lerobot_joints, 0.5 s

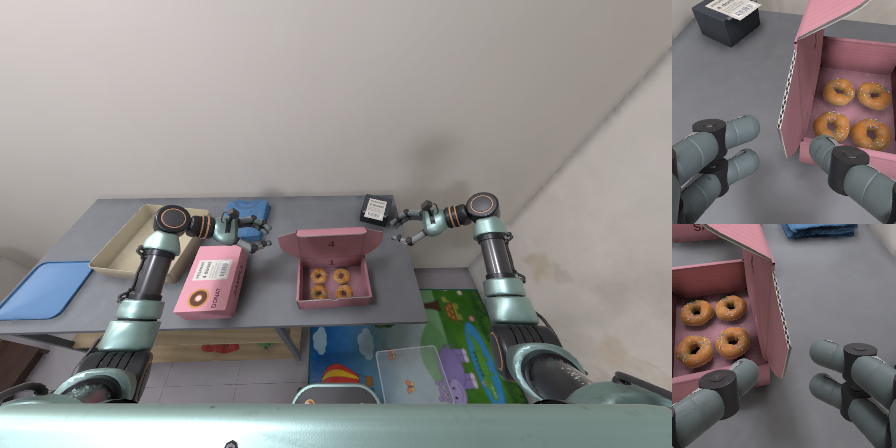R joints 22 21 83 74 -92 13, 561 -181 219, 17 79 -58, 99 -15 8, 30, tips 0 -24 145, 12 23 146, -12 23 146. L joints 13 28 94 78 -84 20, 536 221 219, 27 -77 -58, -96 -27 -9, 29, tips 0 24 145, 12 -22 146, -12 -22 147. Torso joints 786. Base. Head 0 50. Camera 126 12 767, 64 -1 -77, 0 -100 1
{"right_j1.pos": 22.2, "right_j2.pos": 20.8, "right_j3.pos": 83.3, "right_j4.pos": 73.6, "right_j5.pos": -91.7, "right_j6.pos": 12.9, "right_grip.pos": 24, "right_thumb_x.pos": 0.0, "right_thumb_y.pos": -23.9, "right_thumb_z.pos": 145.2, "right_index_x.pos": 11.5, "right_index_y.pos": 23.3, "right_index_z.pos": 146.3, "right_middle_x.pos": -11.5, "right_middle_y.pos": 22.9, "right_middle_z.pos": 146.2, "left_j1.pos": 13.3, "left_j2.pos": 28.3, "left_j3.pos": 94.3, "left_j4.pos": 78.1, "left_j5.pos": -83.7, "left_j6.pos": 20.2, "left_grip.pos": 23, "left_thumb_x.pos": 0.0, "left_thumb_y.pos": 24.0, "left_thumb_z.pos": 145.4, "left_index_x.pos": 11.5, "left_index_y.pos": -22.4, "left_index_z.pos": 146.4, "left_middle_x.pos": -11.5, "left_middle_y.pos": -22.4, "left_middle_z.pos": 146.6, "t1.pos": 786.0, "forward.pos": 0.0, "left.pos": 0.0, "turn_left.pos": 0.0, "pan.pos": 0.0, "tilt.pos": 50.1}

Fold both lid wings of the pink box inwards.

{"right_j1.pos": 22.0, "right_j2.pos": 15.1, "right_j3.pos": 81.0, "right_j4.pos": 68.3, "right_j5.pos": -89.6, "right_j6.pos": 10.2, "right_grip.pos": 18, "right_thumb_x.pos": 0.0, "right_thumb_y.pos": -19.9, "right_thumb_z.pos": 144.2, "right_index_x.pos": 11.5, "right_index_y.pos": 19.8, "right_index_z.pos": 145.8, "right_middle_x.pos": -11.5, "right_middle_y.pos": 19.9, "right_middle_z.pos": 145.7, "left_j1.pos": 13.8, "left_j2.pos": 21.1, "left_j3.pos": 92.1, "left_j4.pos": 70.7, "left_j5.pos": -83.7, "left_j6.pos": 18.1, "left_grip.pos": 17, "left_thumb_x.pos": 0.0, "left_thumb_y.pos": 17.6, "left_thumb_z.pos": 144.3, "left_index_x.pos": 11.5, "left_index_y.pos": -17.2, "left_index_z.pos": 145.8, "left_middle_x.pos": -11.5, "left_middle_y.pos": -17.2, "left_middle_z.pos": 146.1, "t1.pos": 786.0, "forward.pos": 0.0, "left.pos": 0.0, "turn_left.pos": 0.0, "pan.pos": 0.0, "tilt.pos": 50.1}
